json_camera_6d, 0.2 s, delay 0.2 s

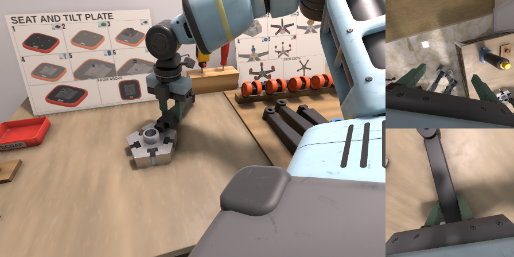R -61 -37 541, 0 77 64, 91 27 -32, 36. L -437 117 -4, 0 76 65, 21 -64 74, 110. Base. Head -52 40. Camera 362, 0 -76 -65
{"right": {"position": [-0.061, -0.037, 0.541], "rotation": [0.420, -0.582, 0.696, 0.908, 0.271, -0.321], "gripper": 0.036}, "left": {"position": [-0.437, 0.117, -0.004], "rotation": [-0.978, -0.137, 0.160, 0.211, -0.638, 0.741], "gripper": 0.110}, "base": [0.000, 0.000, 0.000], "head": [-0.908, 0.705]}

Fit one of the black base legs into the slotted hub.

{"right": {"position": [-0.061, -0.029, 0.548], "rotation": [0.420, -0.584, 0.694, 0.907, 0.271, -0.322], "gripper": 0.027}, "left": {"position": [-0.437, 0.117, -0.004], "rotation": [-0.978, -0.137, 0.160, 0.211, -0.638, 0.741], "gripper": 0.110}, "base": [0.000, 0.000, 0.000], "head": [-0.908, 0.705]}
